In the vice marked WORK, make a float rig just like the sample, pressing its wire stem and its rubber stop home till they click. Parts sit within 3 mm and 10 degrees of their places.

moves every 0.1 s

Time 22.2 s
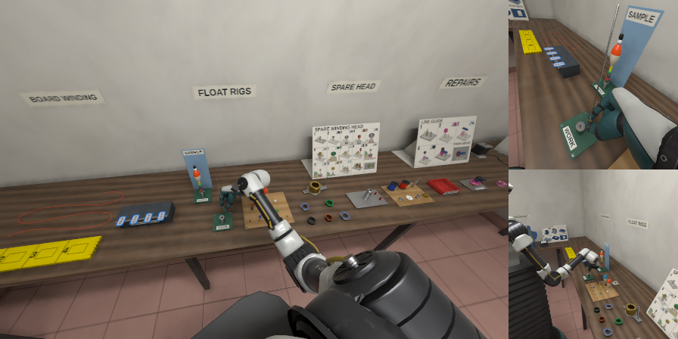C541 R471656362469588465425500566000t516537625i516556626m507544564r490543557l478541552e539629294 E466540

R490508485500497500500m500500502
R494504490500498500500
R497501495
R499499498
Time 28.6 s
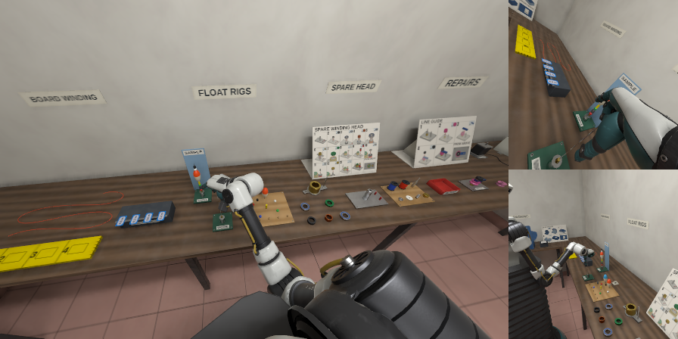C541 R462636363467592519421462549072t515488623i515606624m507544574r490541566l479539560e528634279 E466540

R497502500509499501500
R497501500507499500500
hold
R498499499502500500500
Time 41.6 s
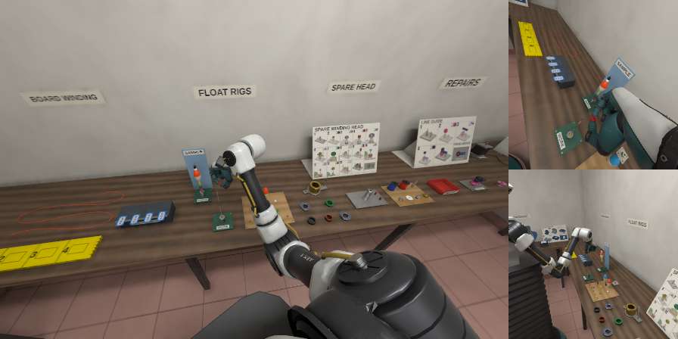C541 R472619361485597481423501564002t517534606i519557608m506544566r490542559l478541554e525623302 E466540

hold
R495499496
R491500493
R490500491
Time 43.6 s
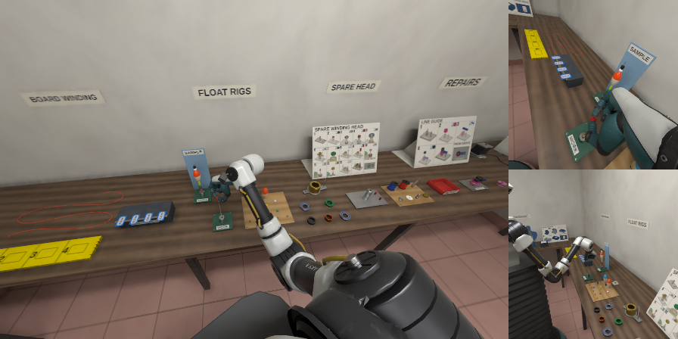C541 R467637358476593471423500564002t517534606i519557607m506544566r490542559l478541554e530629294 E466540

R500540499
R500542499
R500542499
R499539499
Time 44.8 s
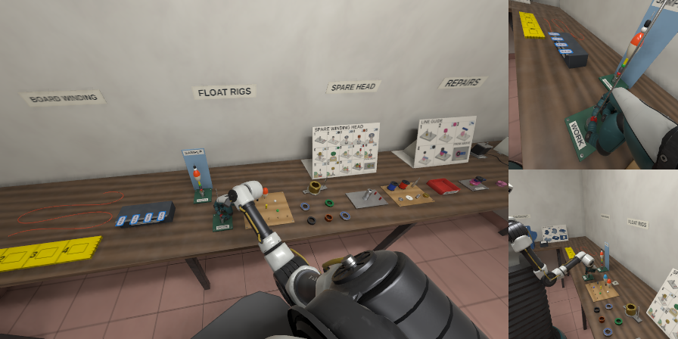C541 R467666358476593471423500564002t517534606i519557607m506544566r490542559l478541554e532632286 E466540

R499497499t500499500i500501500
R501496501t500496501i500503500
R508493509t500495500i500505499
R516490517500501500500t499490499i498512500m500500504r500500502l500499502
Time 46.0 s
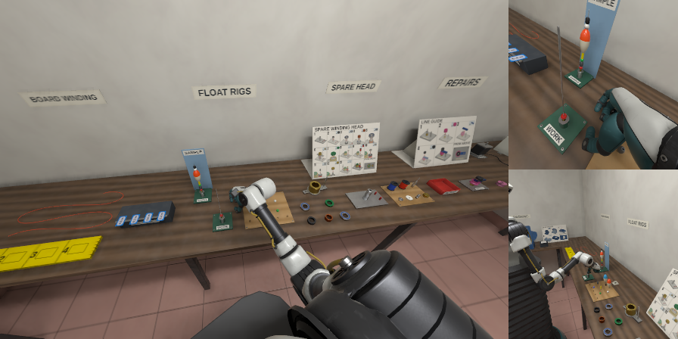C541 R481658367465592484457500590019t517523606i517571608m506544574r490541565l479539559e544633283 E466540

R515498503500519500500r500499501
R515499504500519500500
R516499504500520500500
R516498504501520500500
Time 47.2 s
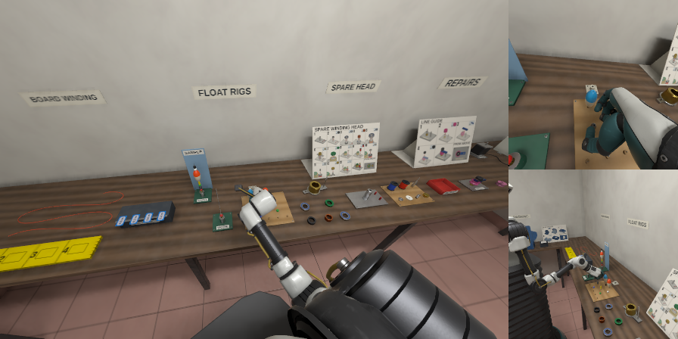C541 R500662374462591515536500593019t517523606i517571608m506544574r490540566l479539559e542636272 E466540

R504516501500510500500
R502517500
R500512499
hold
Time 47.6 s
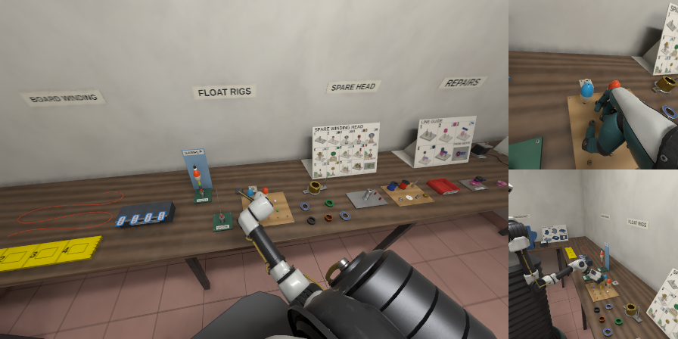C541 R502668374464591518544500590019t517523606i517571608m506544574r490540566l479539559e541637270 E466540

hold
hold
R500505500t500511500i501489500
R500511500t500502500i500498499r500500499
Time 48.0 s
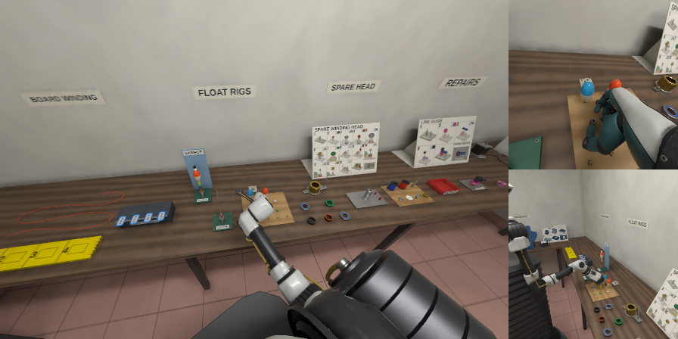C541 R502670374464592518544500590012t517528606i517566608m506544574r490540566l479539559e541637270 E466540

R500513499t500502500i500497500r499500500
R500510499t500504500i500497500
R500505499t500499500i501496500m500500499r500500499
Rt500501500i500496500m500499500r501500500
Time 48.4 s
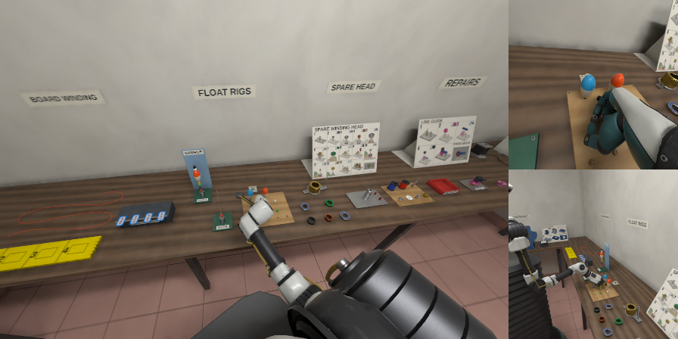C541 R502674374464591518544500590009t517529606i518563608m506544574r490540565l479539559e541637270 E466540

Rt500503500i500496500m500500501
Rt500504500i500497500m500500501r500500501
Rt500504500
Rt500499500
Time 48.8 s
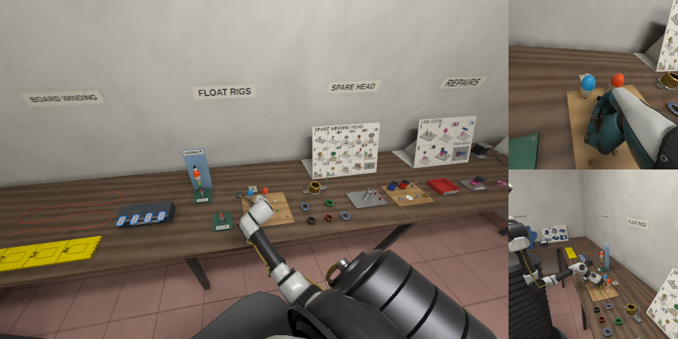C541 R502674374464591518544500590004t517532606i518561608m506543574r490540566l479539559e541637270 E466540

Rt501501499i501496499m500500498r500500498l500500499
R499494499t501502498i501496498m500500497r500500497l501500497
R499487499t501503498i501496498m500500497
R498478499500499501500t500504499i500496499m500500497r500500497l501501497
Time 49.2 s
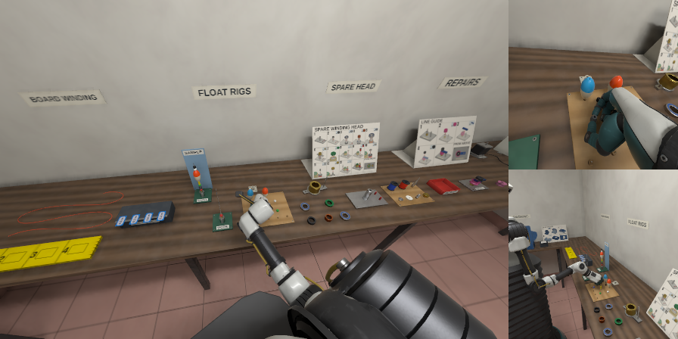C541 R502671374464591518544500590003t518533605i519559607m506543571r490540563l479539557e541637270 E466540

R497470499500498501500m500500497r500500497
R494468497500493500500m500500497r500500497l500500498
R491471496500487499500i501496498m500500497r500500497l500500498
R489473495500482500500m500500497l500500498
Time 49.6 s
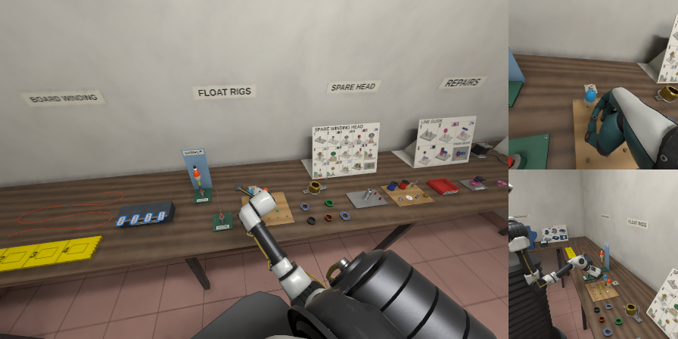C541 R499660373462591513532500595003t518533606i518559608m506543567r490540560l479540554e542637272 E466540

R487473495500480500500
R486473494500479500500m500501498r500501499l500501499
R486473494500480500500
R486472494500480500500
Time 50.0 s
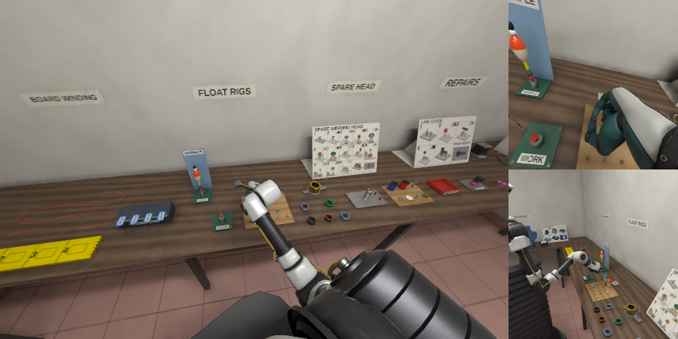C541 R494649370459591502505500600003t518533606i519559608m506544565r491541558l479541553e546635277 E466540

R485472494500480500500r499501499l500501499
R485472494500480500500
R486473494500480500500
R486472494500480501500
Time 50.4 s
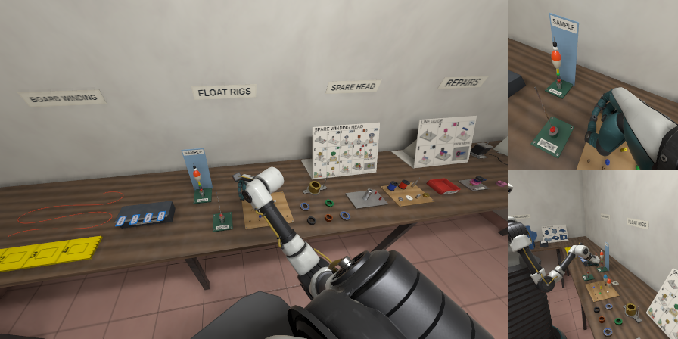C541 R488639368461592491477499597003t518533606i519559608m506544565r490542558l478542552e549632285 E466540

R486473494499480501500
R485473494499480500500
R485473494500479500500
R485473494500480500500
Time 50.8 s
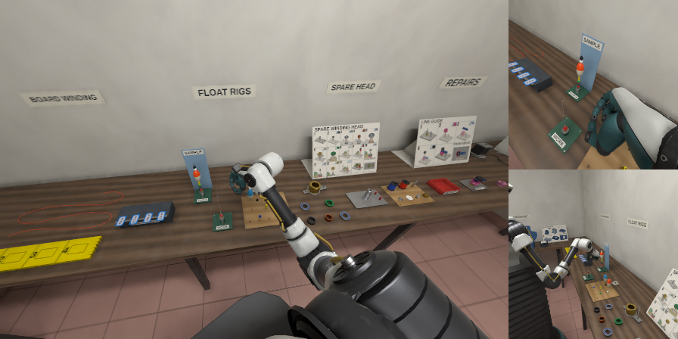C541 R483629365465591480450500587003t518533606i519559608m506544565r490542558l478542552e549628295 E466540

R485472494500480500500
R486474494500480500500
R487479495500480500500
R485484493499483500500
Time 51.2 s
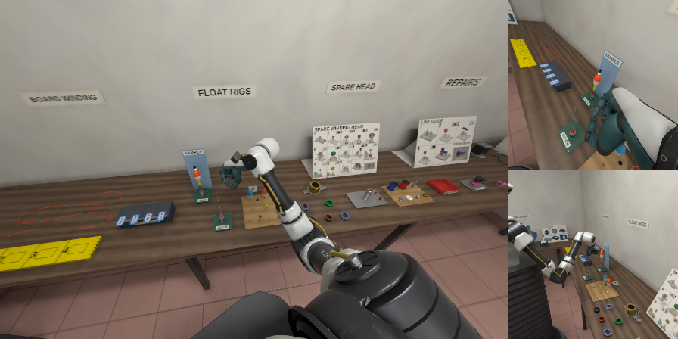C541 R478620363472592471429500570003t518533606i519559608m506544565r490542558l478542552e545623304 E466540

R478485490500488501500
R474489487500493501500
R476495487
R483499490
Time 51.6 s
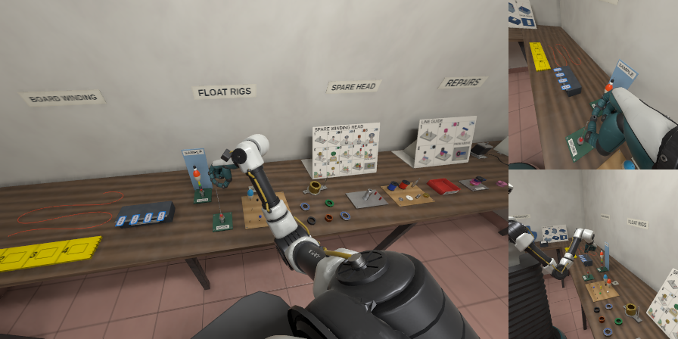C541 R469617359474591469423500564003t518533606i519559608m506544565r490542558l478542552e533622305 E466540

R492500494
R498499498
hold
hold
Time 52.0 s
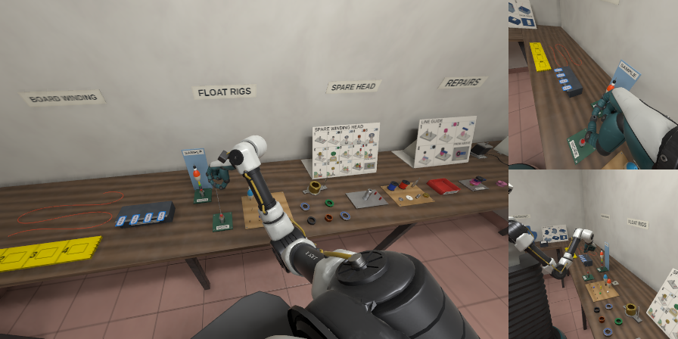C541 R468618358474591469423500564003t518533606i519559608m506544565r490542558l478542552e530623304 E466540

R499498498501500502500
R499499497502500503500
R500502497
R500504498501500501500
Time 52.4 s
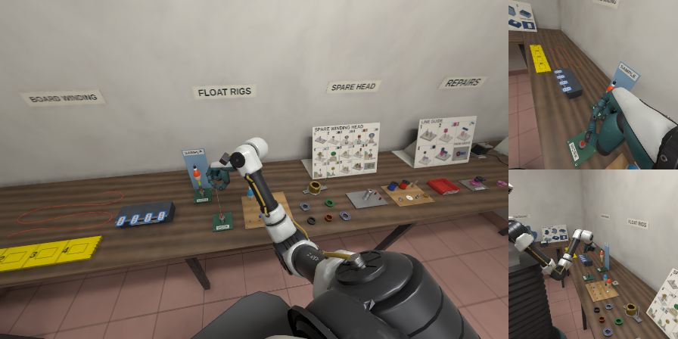C541 R467618358471591470423496564003t518533606i519559608m506544565r490542558l478542552e532624303 E466540

R500505499
R500505499
R500506499
R500510498
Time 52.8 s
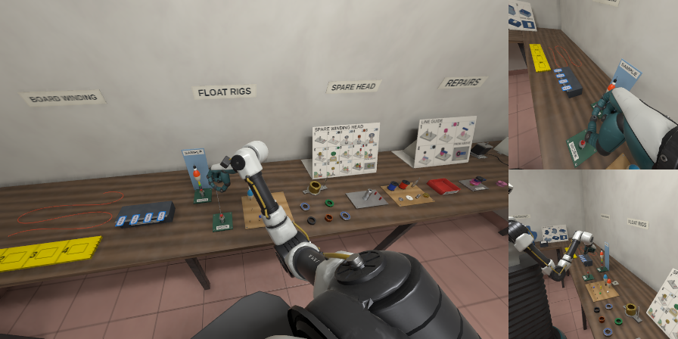C541 R468621358471591470423496564003t518533606i519559608m506544565r490542558l478542552e533625301 E466540

R499520498
R499531498
R499540499
R500545499
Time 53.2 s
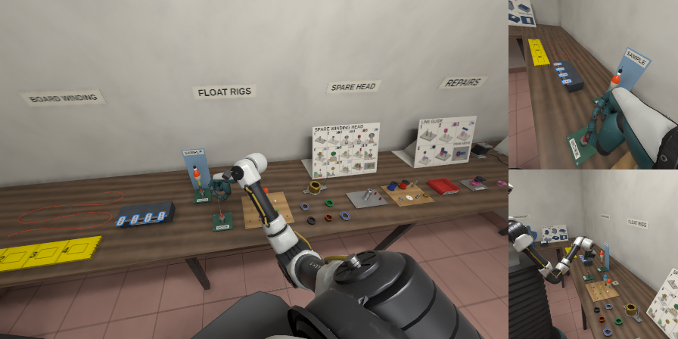C541 R467635358471591470423496564003t518533606i519558608m506544565r490542558l478542552e534628296 E466540

R500547499
R500547498
R500545498
R500541498
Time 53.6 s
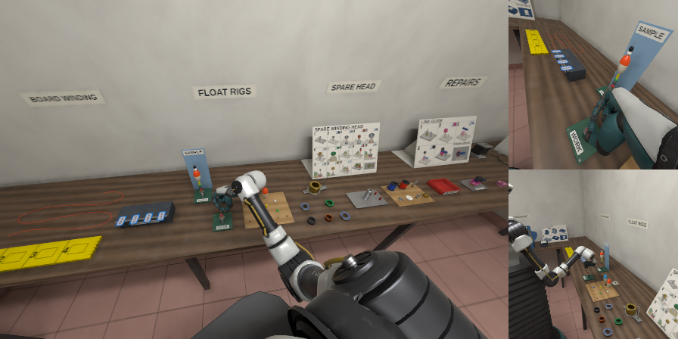C541 R467654358471591470423496564003t518533606i519559608m506544565r490542558l478542552e535631289 E466540

R500531499
R500519499
R500508499
hold
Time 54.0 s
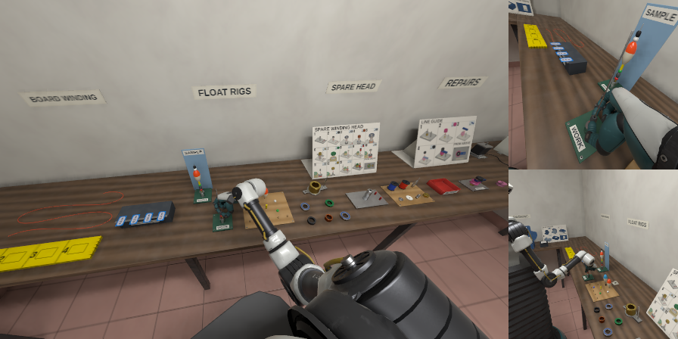C541 R468661358471591470423496564003t518533606i519559608m506544565r490542558l478542552e536632287 E466540

R499499499
hold
hold
R500497499t500501500i500498499
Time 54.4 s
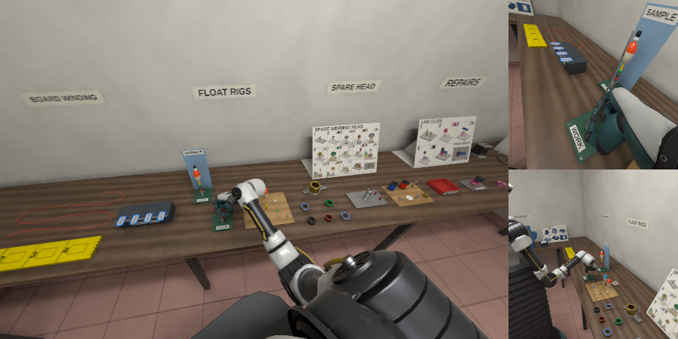C541 R467662358471591470423496564003t518533606i519559608m506544565r490542558l478542552e535632287 E466540

Rt499500500i500499500
R500497499t500498501i500502500
R501497500t500496500i500504500
R508494508t500491500i499512499m500500502r500500502l500500501
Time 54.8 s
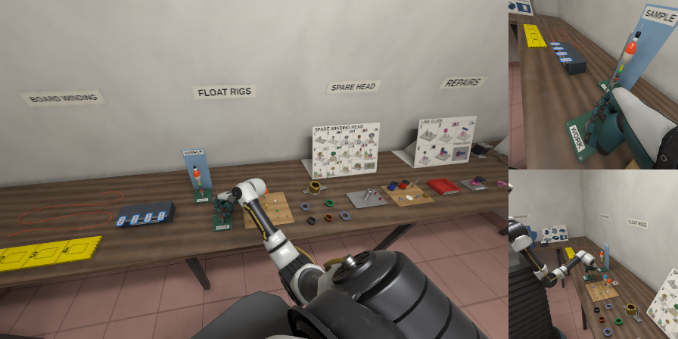C541 R468661358471591470423496564008t517530607i518562608m506544565r490542558l478542552e536632287 E466540

R518493516t500491499m500499505r500498503l500498504
R530495518500503499500t500495500i499506500m500499507r500499506l500499503
R539499513500506499500m500500506l501498505
R547503508501508498500m500500504r500500504l501499504
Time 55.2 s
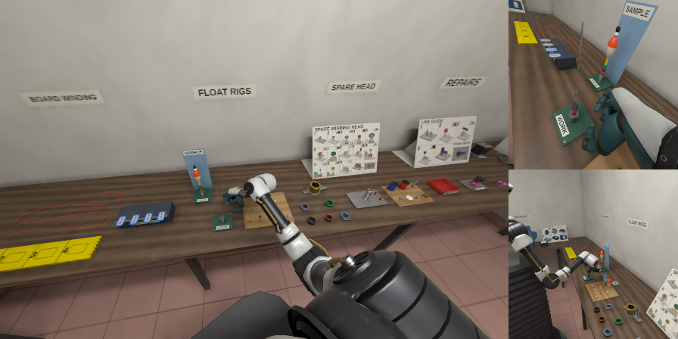C541 R481660365470591472426497568018t517523607i517570608m506544572r490540564l478539557e546630292 E466540

R552505506501509498500l501499503
R555505506501510498500m500500501r500500502l500500502
R555505507500510498500m500500501
R556506507500510497500
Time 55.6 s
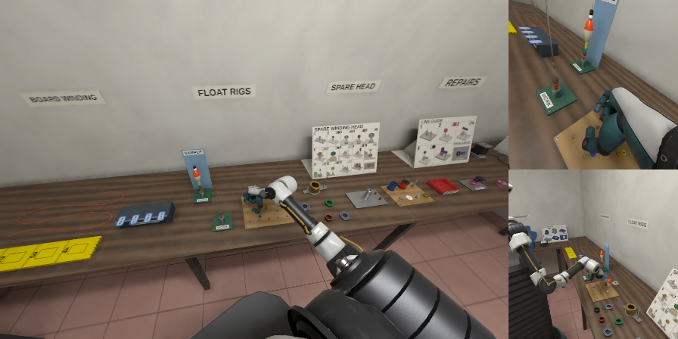C541 R502663368470592477436499577018t517524607i517570608m506543574r490540566l478539560e568624291 E466540

R555506507501510497500
R555506506501510498500
R552506506501510498500
R545508506500509498500
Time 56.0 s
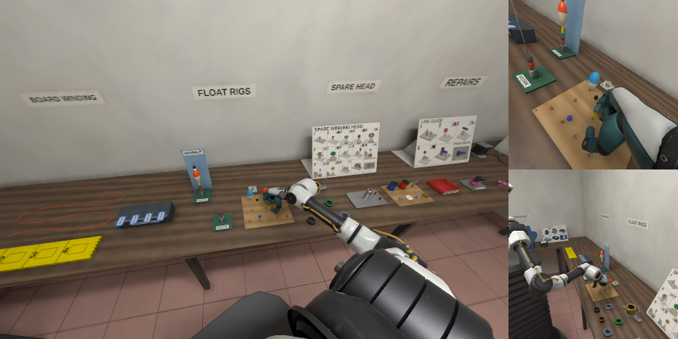C541 R524666371470594482447500585018t517524607i517570608m506543574r490540566l478539560e588611290 E466540

R536511505500507498500
R522514503
R510515500
R502510499
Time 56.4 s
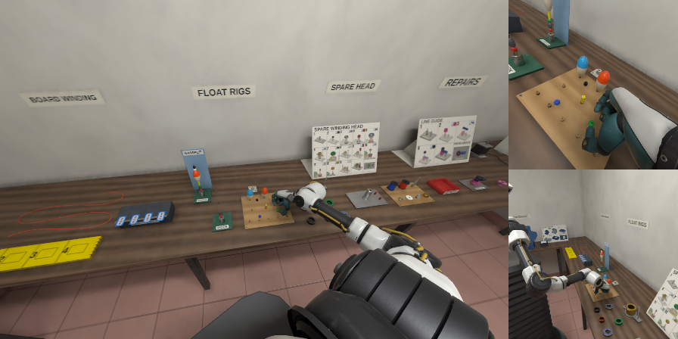C541 R532672372470594483451500587018t517524607i517570608m506543574r490540566l478539560e593607289 E466540

hold
R499499500
hold
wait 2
R499504499500501500500t500506500i500494500
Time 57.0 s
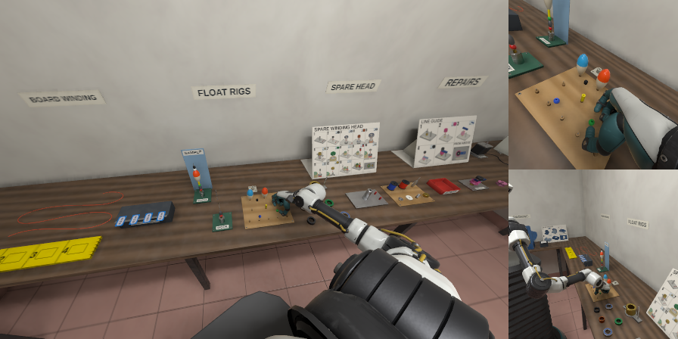C541 R532673372470594483451500587018t517524607i517570608m506543574r490540566l478539560e592608289 E466540

R499509499t500507500i500498499
R499510499t500503499i501497499m500500498r500500498l501500498
R499507500t500507500i501495500m499500500r501500500l501500500
R500504499t500506500m500500501r500500501
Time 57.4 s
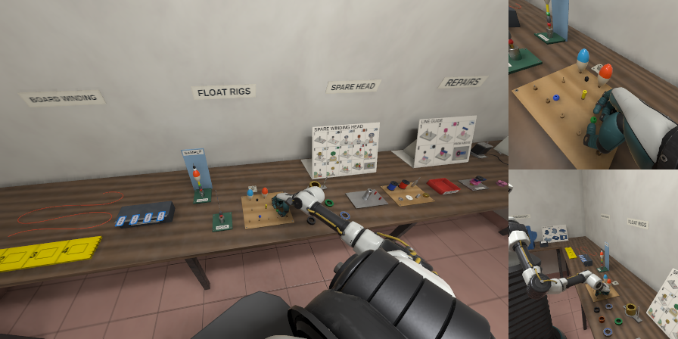C541 R532677372470594483452500588007t517531607i518564608m506543574r490540565l479539559e590611288 E466540

R500501499t500501500i500495500m500500501r500500501l500500501
Rt500499500i500496500
Rt500499500
Rt500502500
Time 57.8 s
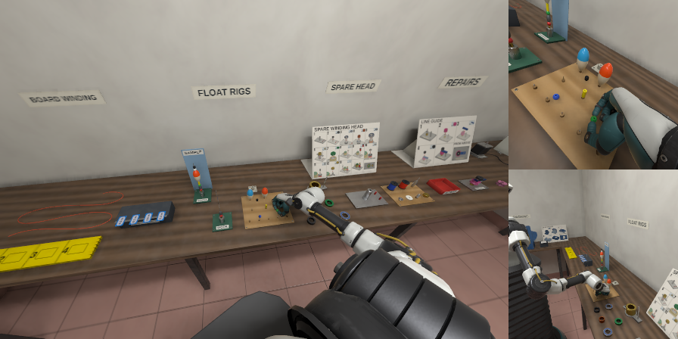C541 R532677372470594483452500588004t518533606i518560608m506543574r490540566l479539560e590611288 E466540

Rt500501499i500497499m500500499r500500499l500500499
Rt500501499m500500497r500500497l500500498
R499493499t500501499i501497499m500500497l501500497
R499483500m500500497r500500497
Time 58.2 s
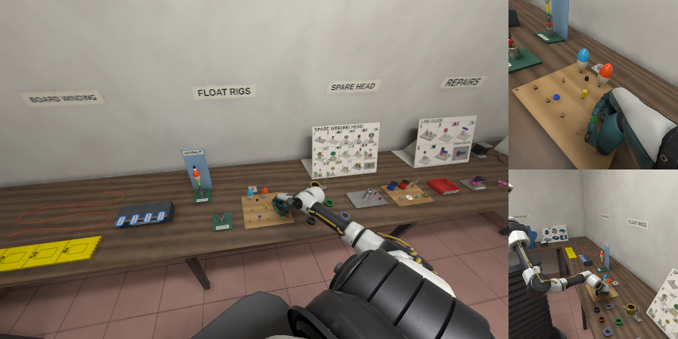C541 R532675372470594483452500588003t518533606i519558608m506543571r490540563l479539557e590611288 E466540

R495474499501499499500i500497499m500500497r500501498l500501498
R486470496500498500500t500502500r500501498
R475467494500496500500l500501499
R466465493500494500500
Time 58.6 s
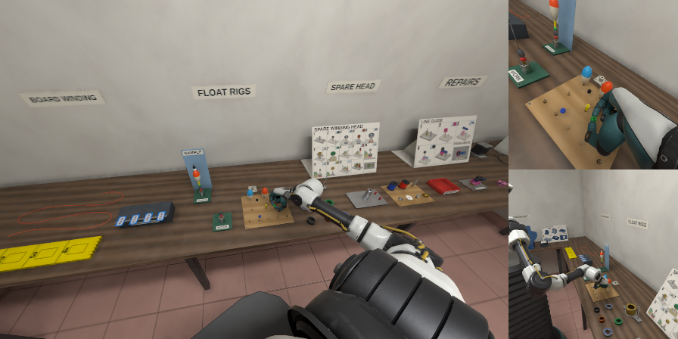C541 R526664371471594483449500586002t518533606i518558608m506543569r490541561l479540556e594606290 E466540

R460462492500492500500
R457460491500492500500
R458460491500492500500
R458461490500492500500
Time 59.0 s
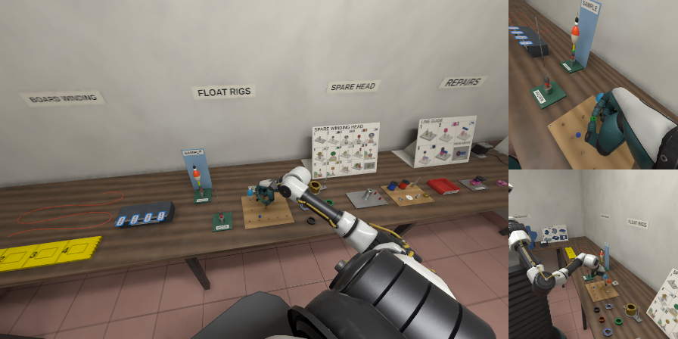C541 R510649367473594480440500580002t518533607i518558608m506543569r490541561l479540555e587610293 E466540

R459460491500492500500
R458460491500492500500
R458461491500492500500
R458461491499492500500
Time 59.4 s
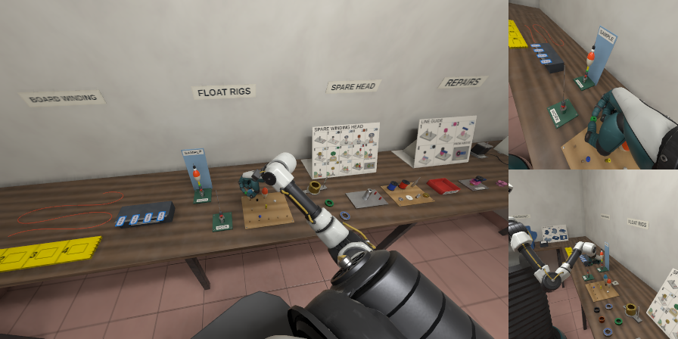C541 R494633364475594477431500573002t518533607i518558608m506543569r490541561l479540555e570619298 E466540

R459461491499492500500
R458460490500492500500
R458467490500493500500
R459477490500495500500
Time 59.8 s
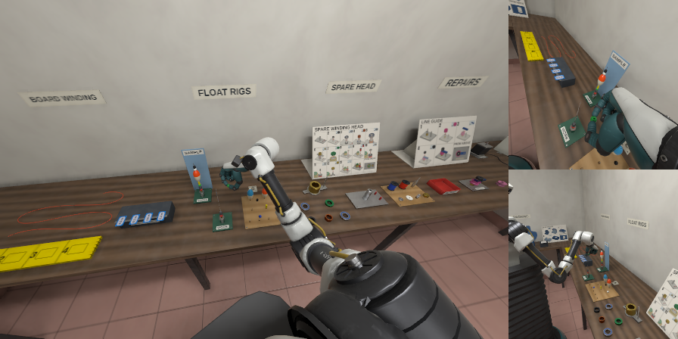C541 R477620360478594474424500565002t518533607i518558608m506543569r490541561l479540555e544623304 E466540

R464489491
R472497493
R483501495
R493501497
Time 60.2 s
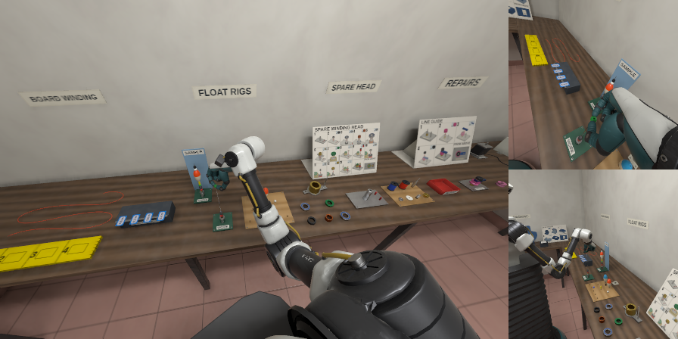C541 R468619358478594474424500564002t518533607i518558608m506543569r490541561l479540555e527624302 E466540

hold
R500498499
hold
hold
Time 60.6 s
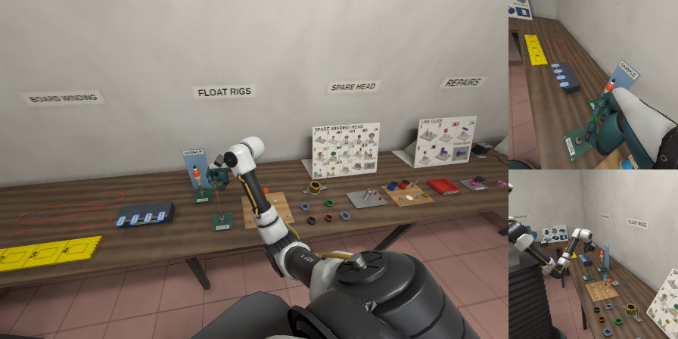C541 R468619358478594474424500565002t518533607i518558608m506543569r490541561l479540555e525624301 E466540

R499499498
R499500498
R499502498
R499504499
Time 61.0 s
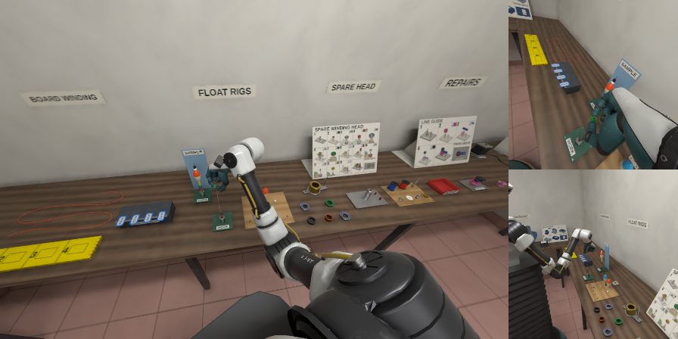C541 R467620358478594474424500565002t518533607i518558608m506543569r490541561l479540555e525624301 E466540

R500505499
R500505498
R500507498
R499510498
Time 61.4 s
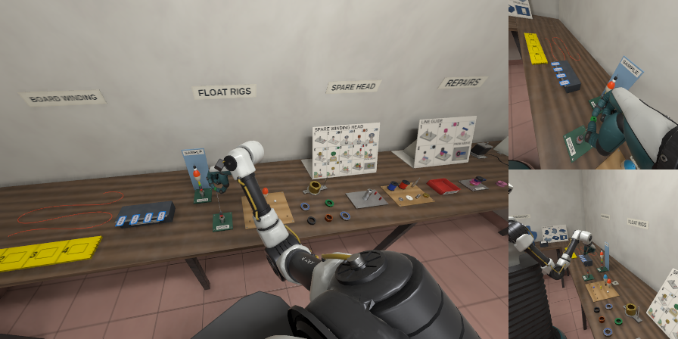C541 R467623358478594474424500565002t518533607i518558608m506543569r490541561l479540555e526625299 E466540

R499518499
R500526499
R500535499
R500539499
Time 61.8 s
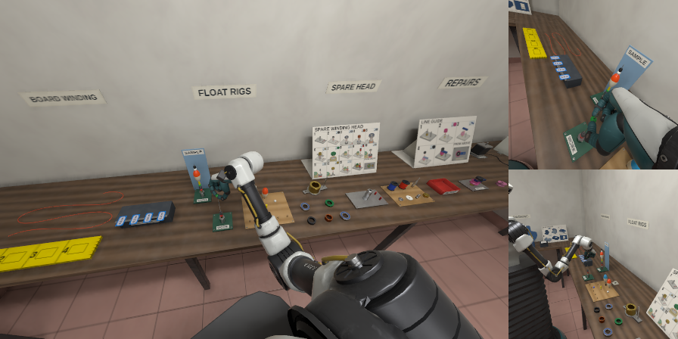C541 R467635358478594474424500565002t518533607i518558608m506543569r490541561l479540555e528628295 E466540

R499542498
R499541498
R499539499
R500535499t501503498r500500499
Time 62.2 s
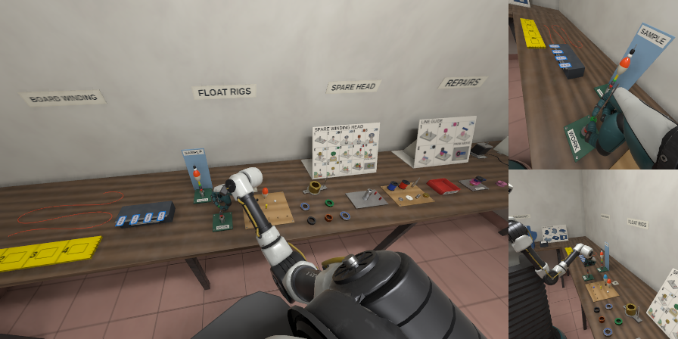C541 R467651358478594474424500564002t517533607i518558608m506543569r490541561l479540555e530631289 E466540

R500526499
R500516499
R499506499
hold
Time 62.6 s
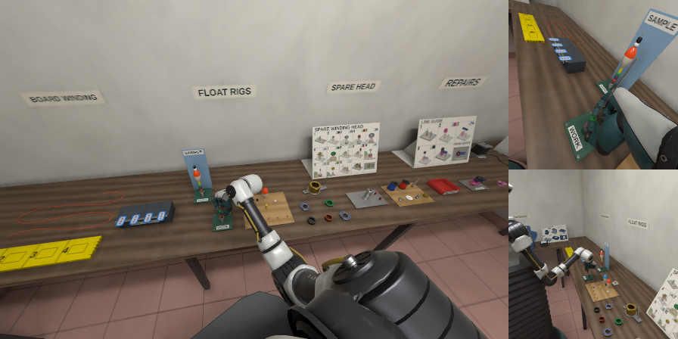C541 R467658358478594474424500565002t518534606i518558608m506543569r490541561l479540555e531632287 E466540

hold
hold
Rt500501501i500500502
Rt501494509i498509511
Rt499479517i496528517m500500502r500500502
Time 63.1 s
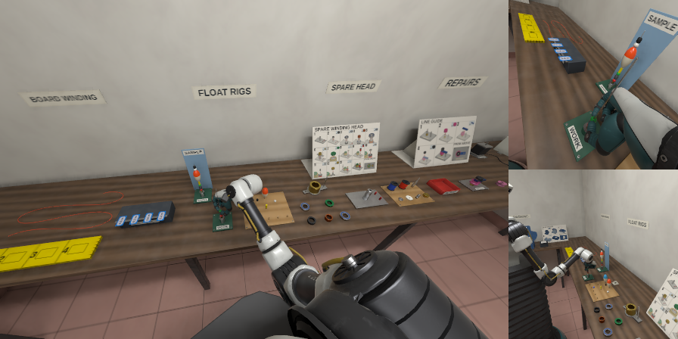C541 R467658358478594474424500565005t518532609i518560612m506543569r490541561l479540555e531632287 E466540

Rt495467517i496540513m500499503l500500502
Rt499463508i499535504m500500505r500501503
Rt500478501i501518499r500500502
Rt500488498i501507498r500500502l500500502
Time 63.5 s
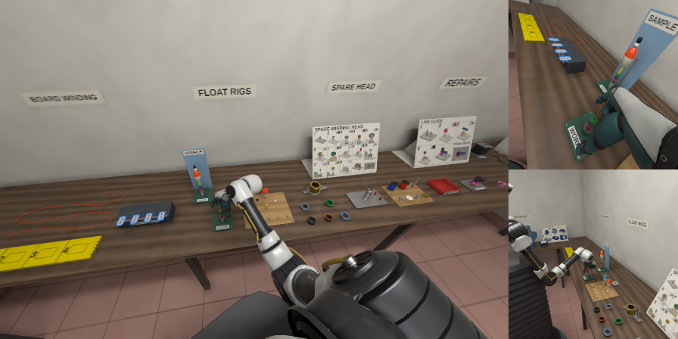C541 R467658358478594474424500565065t517493625i515603624m506543573r490541564l478540557e531632287 E466540

Rt499494498
Rr500500502
Rr500499501l500499501
Rt499500500r500499501
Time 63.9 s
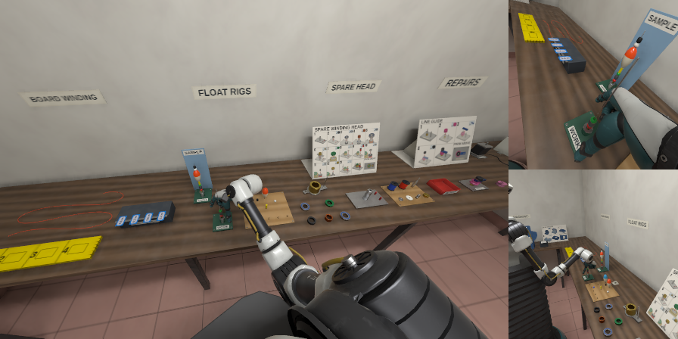C541 R467658358478594474424500565072t515488623i515605624m506543574r490540566l478539559e531632287 E466540

hold
hold
Rl501500500
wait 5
R507495507t500507502i500492502
R515492515t500514502i500482502
R523492518500502501500t500514501
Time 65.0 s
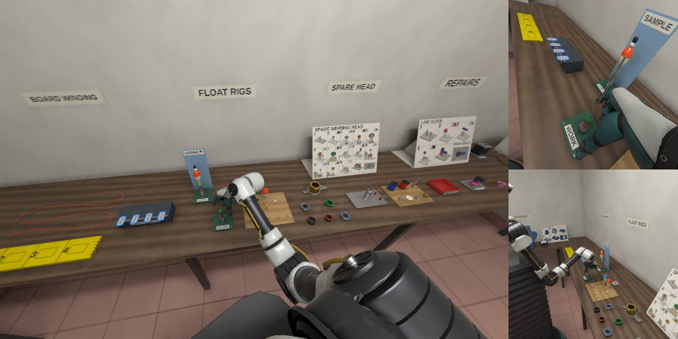C541 R470656361478594474424500565061t514494624i515597625m506543574r490540566l479539559e534631290 E466540

R527493514499505502500i500488500
R533495509498510503500i500489500
R537497505497513504500i500489500
R541498503497514505500t500502498i500489500
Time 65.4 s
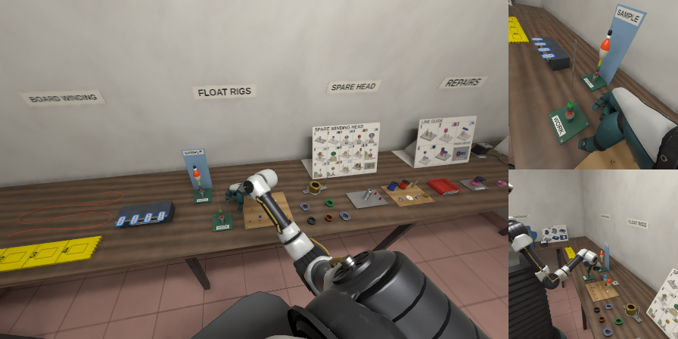C541 R482655366472592474432499573043t515504625i515580626m506543574r490540566l479539559e549629292 E466540

R541498503497514506500t500509500i500495500
R542498503497515506500t500511500i500494500
R541498503497515506500t500511500i500495500
R540498503497515505500t500510500
